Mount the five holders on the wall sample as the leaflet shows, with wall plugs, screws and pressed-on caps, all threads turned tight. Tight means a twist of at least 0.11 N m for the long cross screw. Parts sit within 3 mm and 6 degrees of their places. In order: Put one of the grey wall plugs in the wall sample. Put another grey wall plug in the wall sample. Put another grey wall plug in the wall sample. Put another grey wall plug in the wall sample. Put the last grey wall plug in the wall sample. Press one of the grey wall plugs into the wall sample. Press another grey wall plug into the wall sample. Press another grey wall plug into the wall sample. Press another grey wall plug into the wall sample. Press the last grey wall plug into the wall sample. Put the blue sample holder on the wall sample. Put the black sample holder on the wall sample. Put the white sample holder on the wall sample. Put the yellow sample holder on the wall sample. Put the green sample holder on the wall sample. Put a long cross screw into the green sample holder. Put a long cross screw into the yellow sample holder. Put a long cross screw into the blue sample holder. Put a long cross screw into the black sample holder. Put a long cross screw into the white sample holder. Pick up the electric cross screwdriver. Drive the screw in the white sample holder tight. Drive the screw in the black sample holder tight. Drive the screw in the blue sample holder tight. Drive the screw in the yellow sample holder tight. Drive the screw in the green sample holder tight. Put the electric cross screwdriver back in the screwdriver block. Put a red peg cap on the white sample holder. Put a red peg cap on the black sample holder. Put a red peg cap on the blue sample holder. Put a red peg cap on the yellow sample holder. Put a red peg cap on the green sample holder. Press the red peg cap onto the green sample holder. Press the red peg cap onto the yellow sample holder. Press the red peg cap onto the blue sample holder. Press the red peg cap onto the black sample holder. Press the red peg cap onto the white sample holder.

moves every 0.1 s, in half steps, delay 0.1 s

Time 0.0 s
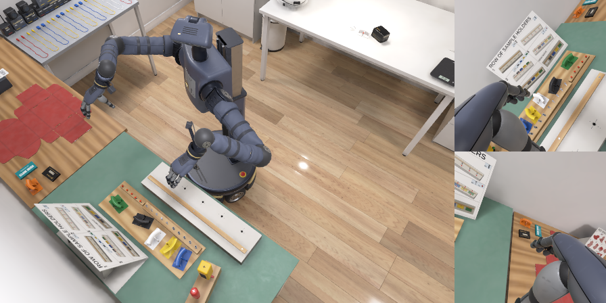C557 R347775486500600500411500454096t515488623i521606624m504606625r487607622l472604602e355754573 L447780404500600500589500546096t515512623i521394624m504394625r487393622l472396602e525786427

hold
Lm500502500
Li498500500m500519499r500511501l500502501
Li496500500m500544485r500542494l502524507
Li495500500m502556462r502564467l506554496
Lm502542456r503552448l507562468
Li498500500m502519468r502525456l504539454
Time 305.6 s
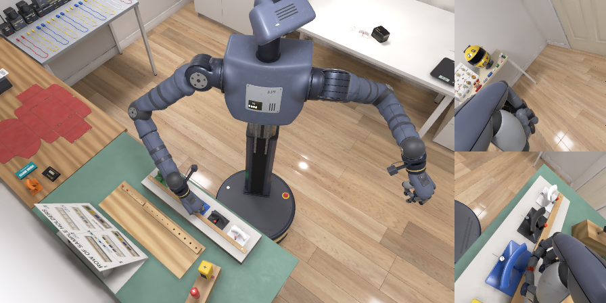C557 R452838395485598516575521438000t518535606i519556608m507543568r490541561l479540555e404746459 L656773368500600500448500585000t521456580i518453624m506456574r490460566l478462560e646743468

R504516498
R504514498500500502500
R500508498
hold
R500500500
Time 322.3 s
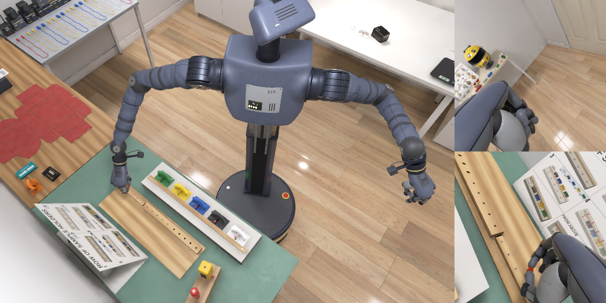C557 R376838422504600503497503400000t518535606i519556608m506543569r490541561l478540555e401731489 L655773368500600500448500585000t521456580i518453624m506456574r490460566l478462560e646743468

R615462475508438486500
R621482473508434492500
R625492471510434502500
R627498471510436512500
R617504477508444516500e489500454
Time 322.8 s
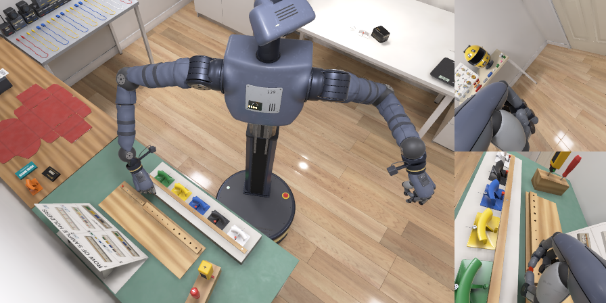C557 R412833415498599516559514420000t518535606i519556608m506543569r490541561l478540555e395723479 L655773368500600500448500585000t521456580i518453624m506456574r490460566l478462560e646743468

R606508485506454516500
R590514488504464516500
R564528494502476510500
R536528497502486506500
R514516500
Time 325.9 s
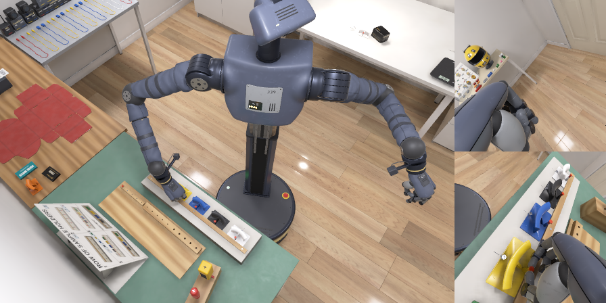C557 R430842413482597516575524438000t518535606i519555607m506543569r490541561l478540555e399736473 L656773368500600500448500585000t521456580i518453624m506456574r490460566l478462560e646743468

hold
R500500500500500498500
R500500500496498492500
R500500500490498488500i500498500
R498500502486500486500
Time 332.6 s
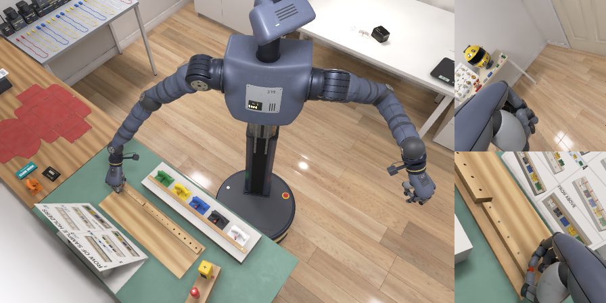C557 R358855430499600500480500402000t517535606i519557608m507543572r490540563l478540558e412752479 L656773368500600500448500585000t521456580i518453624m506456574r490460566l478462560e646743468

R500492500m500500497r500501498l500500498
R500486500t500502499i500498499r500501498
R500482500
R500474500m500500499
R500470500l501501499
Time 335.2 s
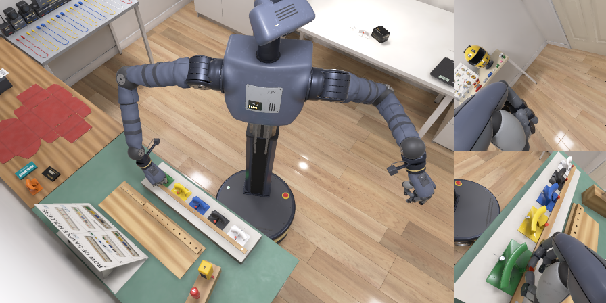C557 R407838431484597518575524438000t517536606i519556608m507543568r490541561l479541555e396723482 L655773368500600500448500585000t521456580i518453624m506456574r490460566l478462560e646743468

R502508498500500502500
R504516498500498504500
R504514498
R500508498
hold
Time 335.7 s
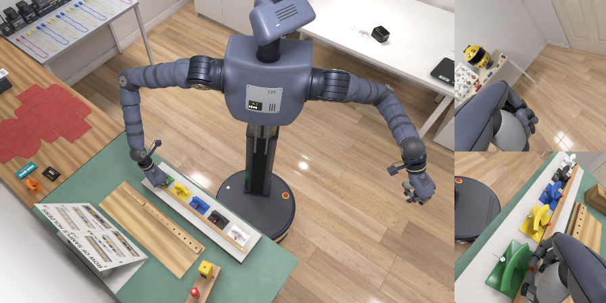C557 R408841431482597518575525439000t517536606i519556608m507543568r490541561l479541555e397726482 L655773368500600500448500585000t521456580i518453624m506456574r490460566l478462560e646743468

hold
hold
R500500500500502500500
R500502500502502498500
R500504500
hold
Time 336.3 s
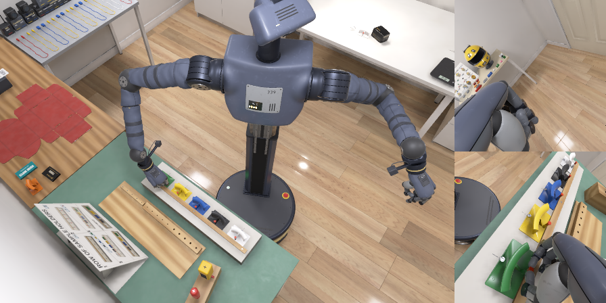C557 R408842431483597519575525438000t517536606i519556608m507543568r490541561l479541555e397727482 L656773368500600500448500585000t521456580i518453624m506456574r490460566l478462560e646743468

R498502502
hold
R498500502
R498500502
R498502502
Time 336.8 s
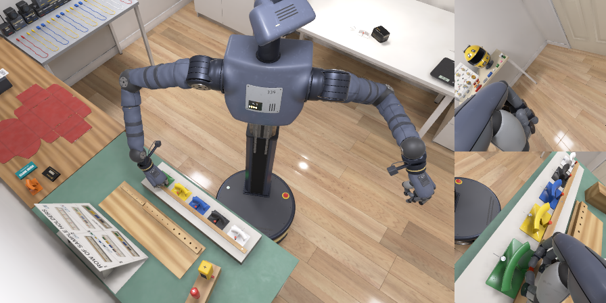C557 R408842431483597519575525438000t517536606i519556608m507543568r490541561l479541555e397727483 L656773368500600500448500585000t521456580i518453624m506456574r490460566l478462560e646743468

R498502502
R498502500
R498502500
hold
R500502502
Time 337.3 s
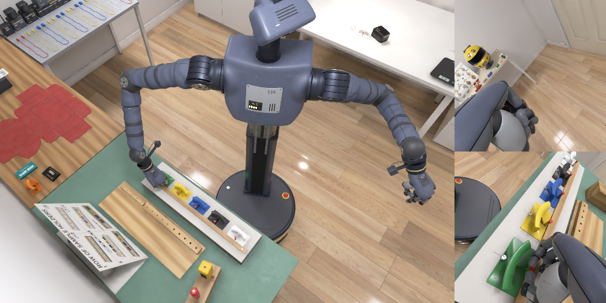C557 R407842431483597519575525438000t517536606i519556608m507543568r490541561l479541555e397728483 L656773368500600500448500585000t521456580i518453624m506456574r490460566l478462560e646743468

hold
hold
R500500500496500494500
R498500500490500488500
R498502502486500484500
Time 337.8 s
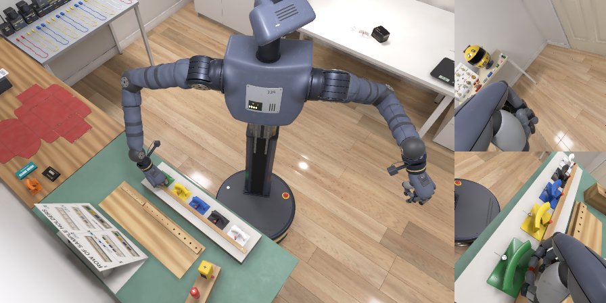C557 R407843431488598516576519438000t517536606i519556608m507543568r490541561l479541555e398729485 L656773368500600500448500585000t521456580i518453624m506456574r490460566l478462560e646743468

R498502502486500484500
R498502502484500484500
R500502500486500484500
R500502500492500490500
hold
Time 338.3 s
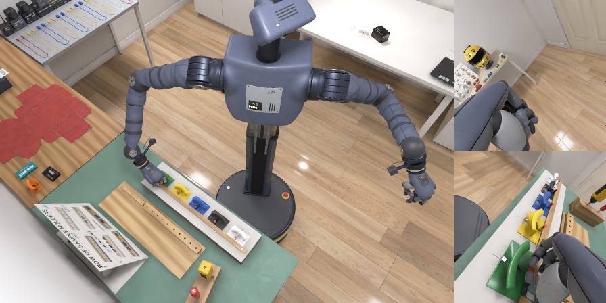C557 R408843431502600504577501436000t517536606i519556608m507543568r490541561l479541555e403735490 L656773368500600500448500585000t521456580i518453624m506456574r490460566l478462560e646743468

hold
R500500500500500500500t501501500
Rt500501500i500499500
Rt500499500i500501500
Rt500498500i500502500
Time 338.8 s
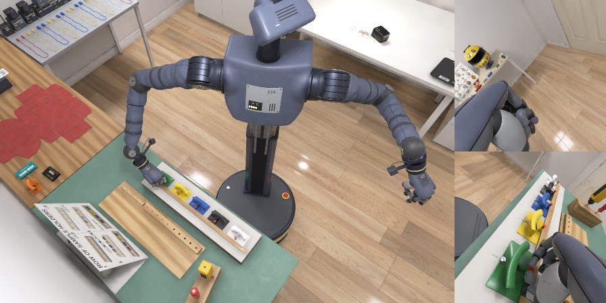C557 R408843431502600503577501436000t517535606i519557608m507543568r490541561l479541555e404736490 L656773368500600500448500585000t521456580i518453624m506456574r490460566l478462560e646743468

Rt500496500i500504499
hold
Rt500498500i499504500m500500502r500500501l500500501
Rm500500504r500500502l500500502
R500496500m500500504r500499503
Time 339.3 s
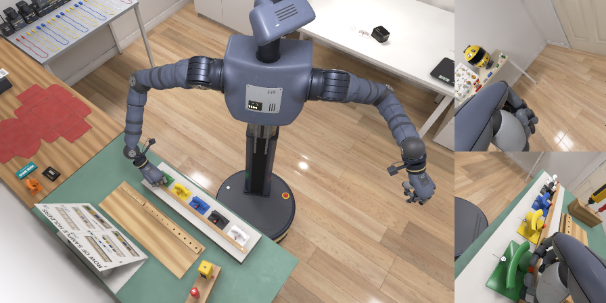C557 R408843431502600503577501436006t517531606i518562607m507543570r490541562l479540556e404736490 L656773368500600500448500585000t521456580i518453624m506456574r490460566l478462560e646743468

R500488500r500499503l500500502e490482498
R500476500m500500502r500500502
R500462502r500500502l500500501
R500456500l500499501
R500470500
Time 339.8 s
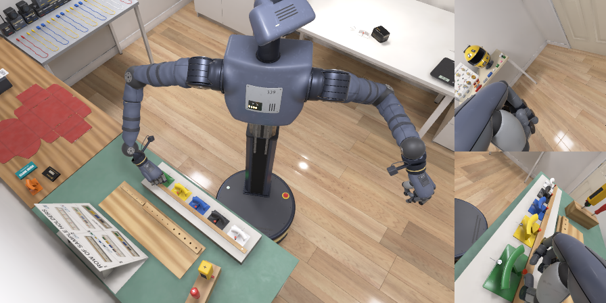C557 R408835431502600504577501436006t517531606i518563608m507543573r490540566l478540558e400727490 L656773368500600500448500585000t521456580i518453624m506456574r490460566l478462560e646743468

R500490500
Rm499500501l500500501
hold
R500496500l501500501
R500476502
R500458502
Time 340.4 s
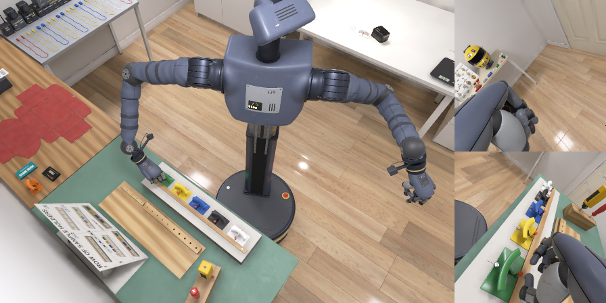C557 R408832431502600503577501436006t517531606i518563608m506543574r490540566l479540560e399723491 L655773368500600500448500585000t521456580i518453624m506456574r490460566l478462560e646743468

R502468500
hold
hold
hold
hold
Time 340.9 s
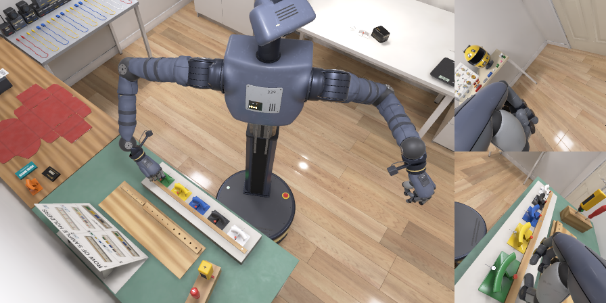C557 R408828431502600503577501436006t517531606i518563608m506543574r490540566l479540560e397719491 L655773368500600500448500585000t521456580i518453624m506456574r490460566l478462560e646743468

Rt512506503i499506505m500502504r500500501
Rt534521500i497531511m499511532r499500517l500499506
Rt545539489i504565501m497554551r496526548l496506528
Rt536552475i508570485m498598530r492578547l488539544
Rt509553467i508544483m500598495r493598517l479577523
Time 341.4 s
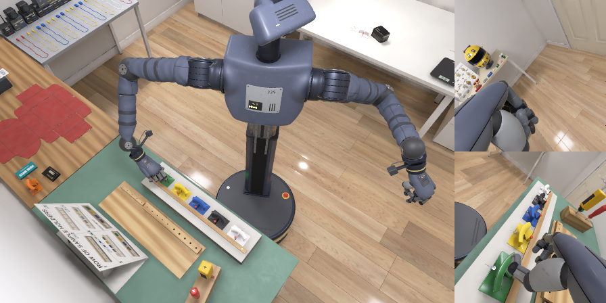C557 R408828431502600504577501436034t568575594i522632607m503615626r485586621l469556599e397719491 L656773368500600500448500585000t521456580i518453624m506456574r490460566l478462560e646743468

Rt491539473i507515489m501560476r496576488l481573500
Ri504506494m501512492l495545484
Rt493505499i499494506m500492506r500509492l501509493
Rt498487509i491464523m499455521r501481512l502496503
Rt492471514i490429528m500413501r504433515l506464514
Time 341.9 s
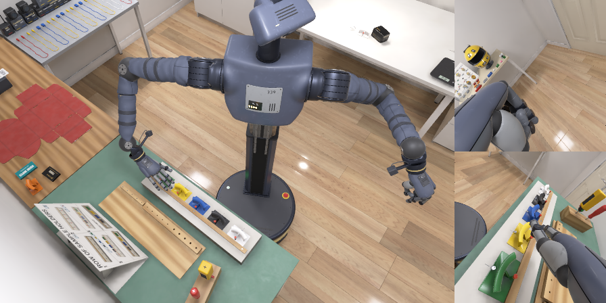C557 R408828431502600503577501436008t554597581i520620617m504622622r483629610l460614593e397719491 L656773368500600500448500585000t521456580i518453624m506456574r490460566l478462560e646743468

Rt480458509i495419515m502409464r507405483l514430496
Rt470455497i499445503m503441454r506426454l516430468
Rt476467493i501476497r504466450l506458457
Ri500494498m500497490l505489473
Rt493494498i501496499m500499494l504500493
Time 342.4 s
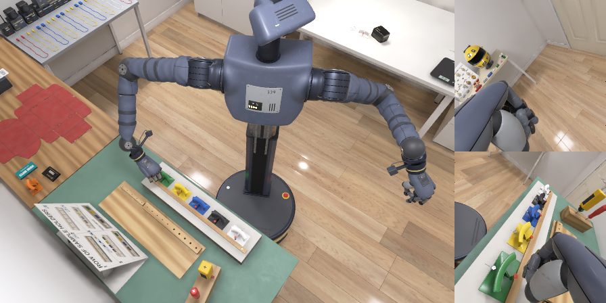C557 R408828431502600503577501436000t524547581i517552626m506544580r490540569l476538563e397719491 L656773368500600500448500585000t521456580i518453624m506456574r490460566l478462560e646743468

R498504500t498498500i501496499m500500495r500500497l501501497
R498522502496500502500t498499500r500500499l501501497
R500538502492500504500e516536510
R500528502m500500499
hold
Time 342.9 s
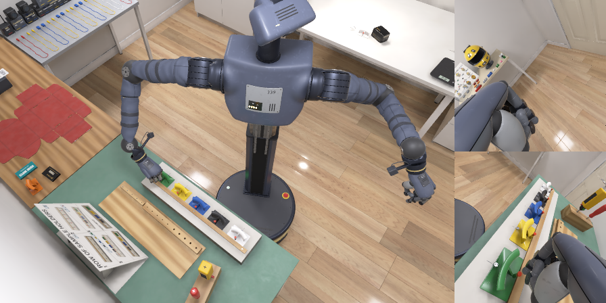C557 R407833431500600500577500436000t521545580i518548625m506544575r490540566l478539560e400725492 L656773368500600500448500585000t521456580i518453624m506456574r490460566l478462560e646743468

hold
hold
hold
R500510500
R500520500
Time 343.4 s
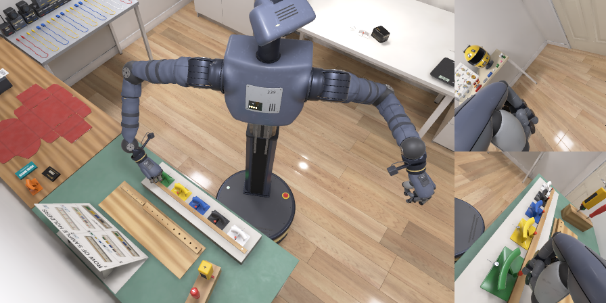C557 R407834431500600500577500436000t521545580i518548625m506544574r490540566l478539560e400726492 L656773368500600500448500585000t521456580i518453624m506456574r490460566l478462560e646743468

R500522500
R498518498
R498520498
R496530500500500502500i499501500
R492536500i499504501
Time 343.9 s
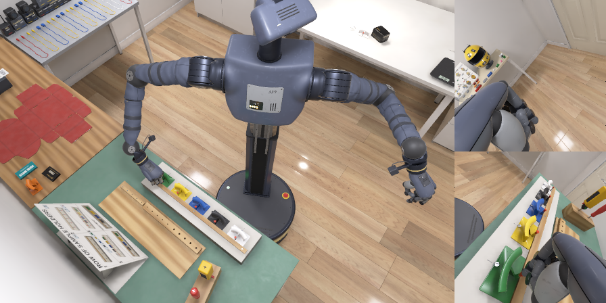C557 R409838429500600499577499436000t521544580i518543623m506544574r490540566l478539560e402731491 L657774368499600500448500585000t521456580i518453624m506456574r490460566l478462560e646743468

R490540502
R490534508i498508503
R488528516i497511505
R486512520i497513506 L488494500
R485496522i497514505
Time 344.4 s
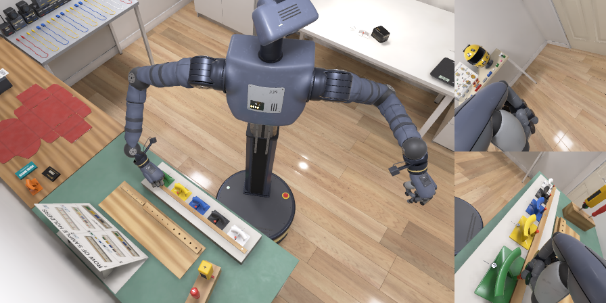C557 R408838429500600500577500437000t521544580i518543622m506544574r490540566l478539560e402731491 L657774368499600500448500585000t521456580i518453624m506456574r490460566l478462560e646743468

R490482516i498511504
R498472508i498507502e488464504
R502476500i499503501 L504500500
Ri500498499
Ri501495499
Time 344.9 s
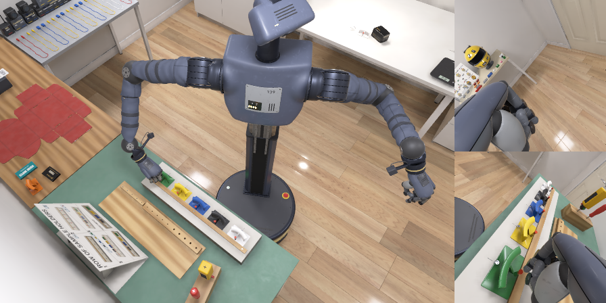C557 R407833431500600500577500436000t521544580i517551625m506544574r490540566l478539560e400725492 L656773368500600500448500585000t521456580i518453624m506456574r490460566l478462560e646743468

hold
Ri500498499
Ri500499500
R506494496
R514482490
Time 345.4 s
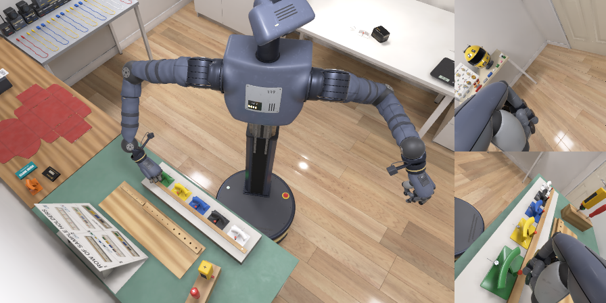C557 R408833431500600499577500436000t521544580i517549625m506544574r490540566l478539560e399724492 L655773368500600500448500585000t521456580i518453624m506456574r490460566l478462560e646743468

R533482475
R559492451
R578498436
R582500432
R567504444
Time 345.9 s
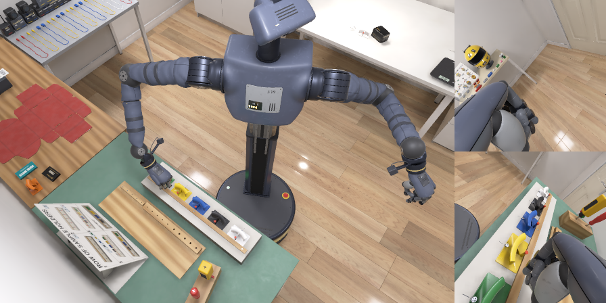C557 R424831418500600500577500436000t521544580i517548625m506544574r490540566l478539560e397725484 L656773368500600500448500585000t521456580i518453624m506456574r490460566l478462560e646743468

R543514465e505530478
R520516487
R506510496
hold
hold
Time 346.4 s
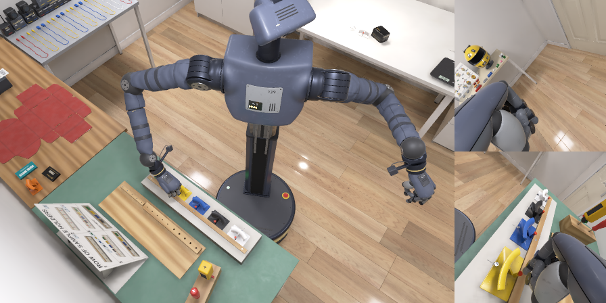C557 R430834413500600500577500436000t521544580i517548625m506544574r490540566l478539560e398730481 L655773368500600500448500585000t521456580i518453624m506456574r490460566l478462560e646743468

hold
R500510500
R500520502
R500520500
R498518498
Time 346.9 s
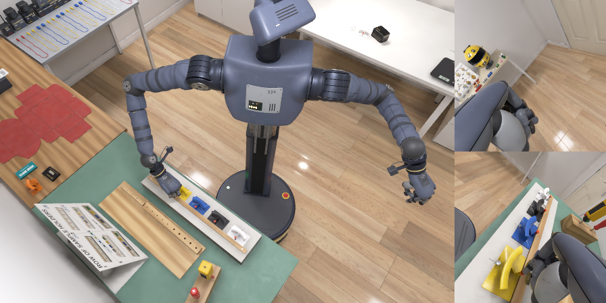C557 R430837413500600499577499436000t521544580i517547624m506544574r490540566l478539560e400733482 L656773368500600500448500585000t521456580i518453624m506456574r490460566l478462560e646743468

R498522498
R496530498
R492536500
R490540500i499506502
R486538504i499507502
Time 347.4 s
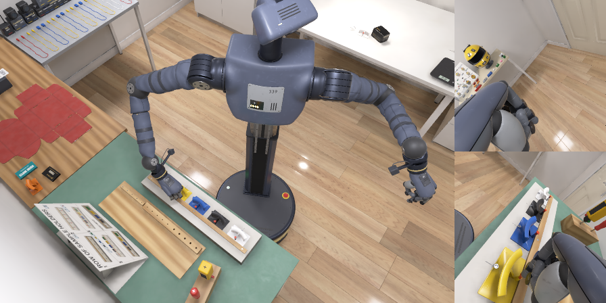C557 R432838411501600499577499436000t521544580i519540621m506544574r490540566l478539560e401737481 L657774369499600500448500585000t521456580i518453624m506456574r490460566l478462560e646743468

R484534510i499507503
R482518516i498510504 L488494496
R482500520i498511505
R486486514i498511504
R494476506i498509503
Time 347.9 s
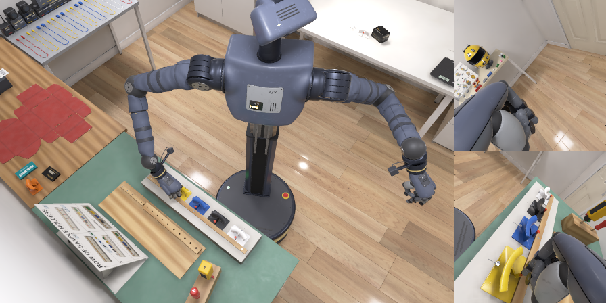C557 R429836413500600500577500436000t521544580i517550625m506544574r490540566l478539560e399733482 L655773368500600500448500585000t521456580i518453624m506456574r490460566l478462560e646743468

R502478500i499502501 L502500500
Ri501497499
Ri501495498
Ri501497499
Ri500501500
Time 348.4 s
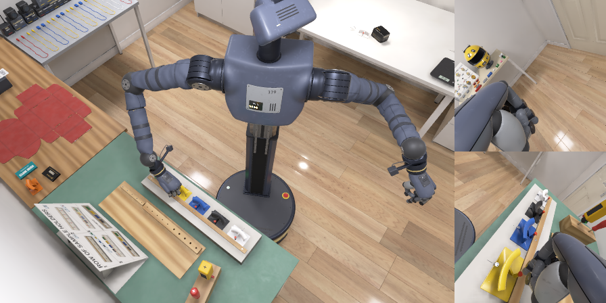C557 R430833413500600500577500436000t521544580i518546624m506544574r490540566l478539560e398731482 L656773368500600500448500585000t521456580i518453624m506456574r490460566l478462560e646743468

hold
Ri499502501
R500500500i499502501
hold
R498500500
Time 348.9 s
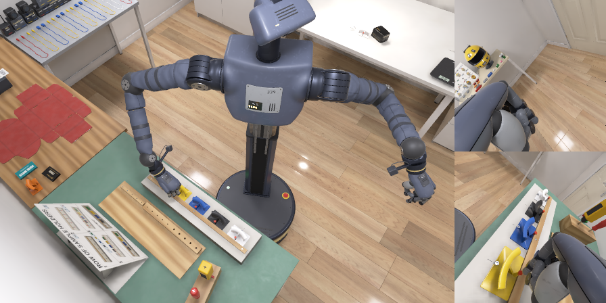C557 R430834413500600500577500436000t521544580i517548625m506544574r490540566l478539560e398731482 L656773368500600500448500585000t521456580i518453624m506456574r490460566l478462560e646743468

hold
hold
R508490494
R520480485
R545484463
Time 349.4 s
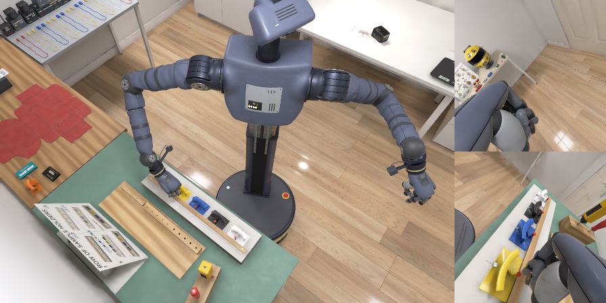C557 R432831411500600500577500436000t521544580i517547624m506544574r490540566l478539560e398729481 L656773368500600500448500585000t521456580i518453624m506456574r490460566l478462560e646743468

R569494442
R582498432 L500500500
R578502434
R555510455
R527516479
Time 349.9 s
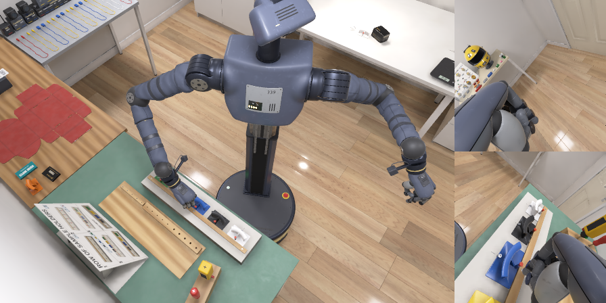C557 R450832396500600500577500436000t521544580i517547624m506544574r490540566l478539560e403744472 L656773368500600500448500585000t521456580i518453624m506456574r490460566l478462560e646743468

R510512492
hold
R500502500
hold
hold
